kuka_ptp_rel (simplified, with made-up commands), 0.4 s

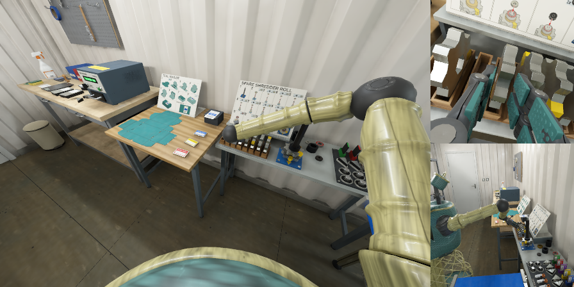R joints 111 21 51 104 49 73 119, 870 -77 57, 73 -30 -61, -38 -93 0, 29. Torso joints 556. Base. Camera 135 9 614, 76 8 -65, 11 -99 0

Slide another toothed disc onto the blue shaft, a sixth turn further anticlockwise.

PTP_REL {A1 -0.37, A2 -0.07, A3 -0.19, A4 -0.60, A5 -0.61, A6 -0.29, A7 0.21}
GRIP(0.0)
